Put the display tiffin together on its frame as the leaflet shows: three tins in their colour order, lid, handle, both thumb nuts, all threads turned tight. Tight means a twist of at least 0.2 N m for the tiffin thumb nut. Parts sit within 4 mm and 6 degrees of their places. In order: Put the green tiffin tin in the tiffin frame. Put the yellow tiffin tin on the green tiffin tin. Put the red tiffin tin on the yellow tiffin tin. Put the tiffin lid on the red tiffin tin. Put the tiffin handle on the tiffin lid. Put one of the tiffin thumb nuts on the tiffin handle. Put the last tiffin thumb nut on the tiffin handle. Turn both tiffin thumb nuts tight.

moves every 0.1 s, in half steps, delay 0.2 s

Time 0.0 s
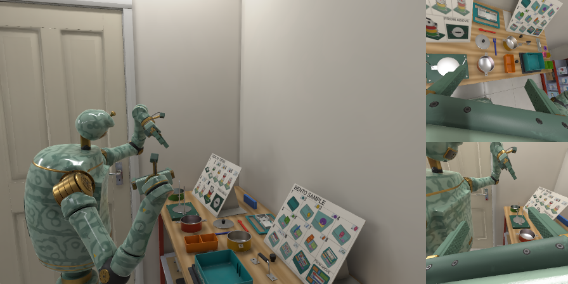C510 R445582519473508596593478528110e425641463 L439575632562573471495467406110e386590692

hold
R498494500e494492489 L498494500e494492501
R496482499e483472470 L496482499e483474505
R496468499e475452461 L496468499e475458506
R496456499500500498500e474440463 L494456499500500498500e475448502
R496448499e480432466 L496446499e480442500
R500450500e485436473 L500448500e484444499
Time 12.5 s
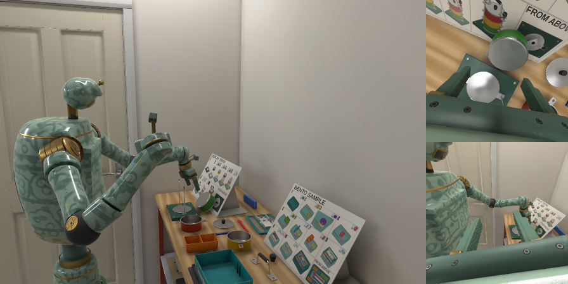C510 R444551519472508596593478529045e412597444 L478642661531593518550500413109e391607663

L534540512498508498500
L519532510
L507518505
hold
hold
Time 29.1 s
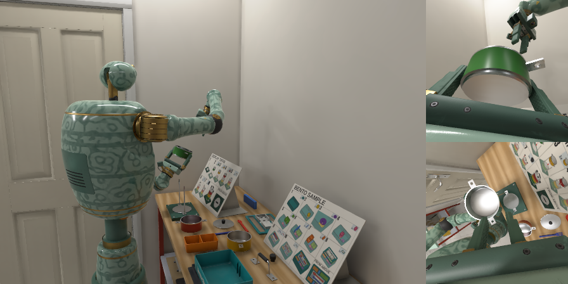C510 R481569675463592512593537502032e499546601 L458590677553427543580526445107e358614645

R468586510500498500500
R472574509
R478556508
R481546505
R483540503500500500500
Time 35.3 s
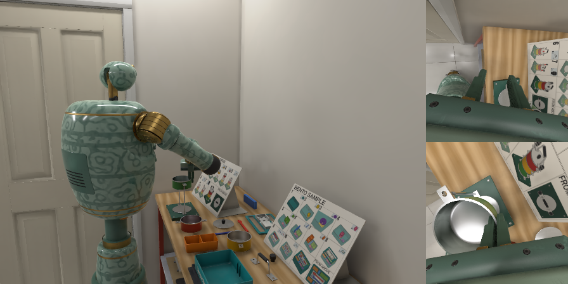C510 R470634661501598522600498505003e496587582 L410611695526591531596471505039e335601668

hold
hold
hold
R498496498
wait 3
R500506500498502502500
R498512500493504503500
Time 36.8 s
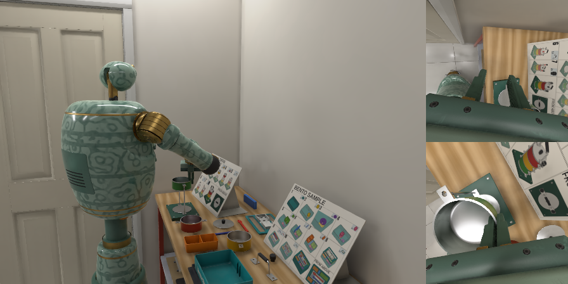C510 R470635660500598519600499503003e496587582 L410611695526591531596471504039e335601668

R498506500
R500516500
R500530498
R498542500500500500500
R498548500
R500550500
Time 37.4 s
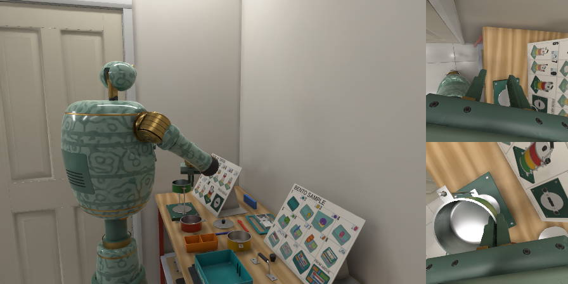C510 R470642660500598518600499503003e494590582 L410611695526591531596471504039e335601668

R502550498
R500550498
R498550500
R498550500
R500542500
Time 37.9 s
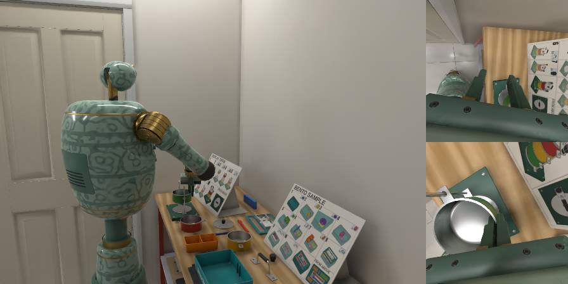C510 R470656660500598518600499504003e489595581 L410611695526591531596471504039e335601668

R500534498
R500524500
R498518500
hold
R500502498
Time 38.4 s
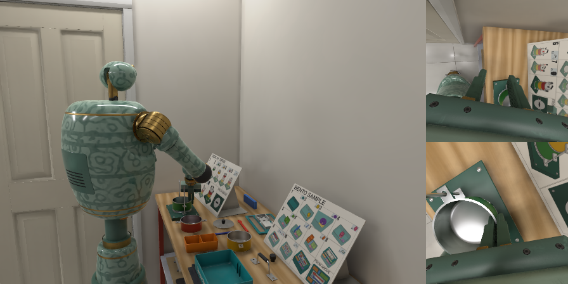C510 R470666660500598519600499504003e486597581 L410611695526591531596471504039e335601668

hold
hold
R500502500e491512496
Re475524491
Re466530488
Re461530489
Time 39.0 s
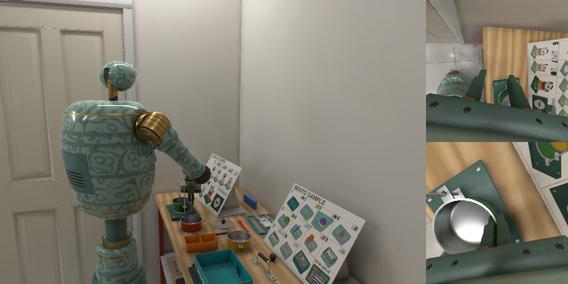C510 R470666660500598518600499504003e484600580 L410611695526591531596471504039e335601668

R500502498e459530490
Re467522492
hold
hold
R500502498500500500517
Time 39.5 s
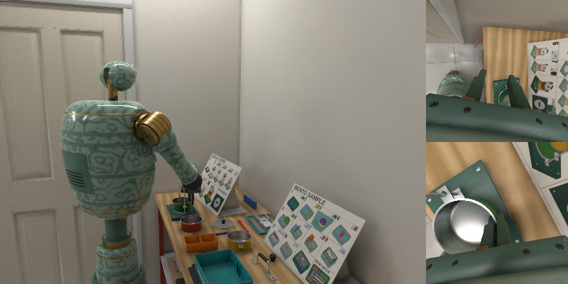C510 R470666660500598519600499504003e476606578 L410611695526591531596471504039e335601668

hold
hold
hold
R500494500
R501474496
R502450490
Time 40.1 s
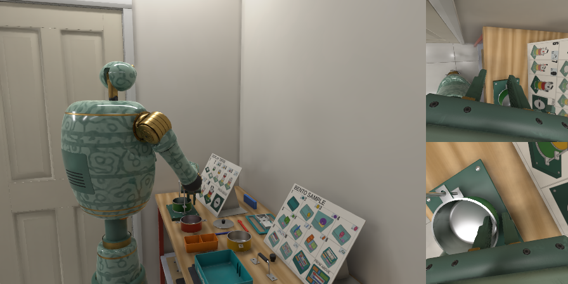C510 R470666660500598518600499504020e476606578 L410611695526591531596471504039e335601668

R504436478496504497500
R506432467492506497500
R521450443494512497500e517508462
R533474421498516498503e521514431
R540492406500518498500e527512409
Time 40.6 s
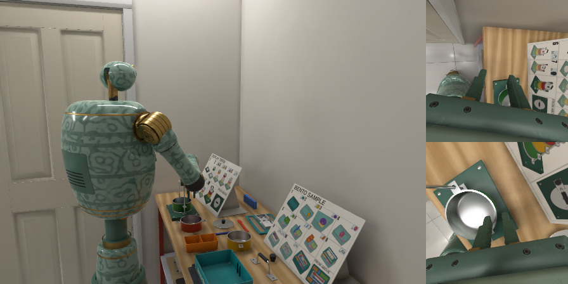C510 R471651654502599516600497500020e480606572 L410611695526591531596471504039e335601668

R542498402502518498500e531506400
R542500402504516499500e527498395
R542500404504516499500e524490393
R540502404504518499500e522482392
R540502404504518499503e519472394
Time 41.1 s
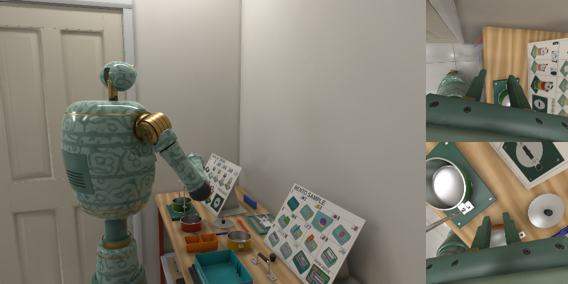C510 R482649629507598519599496484023e488606545 L410611695526591531596471504039e335601668

R540500402504518499500e516462393
R538500401503518496500
R540502404503518494500
R542504406503520494500
R545508411503520496500e507430416
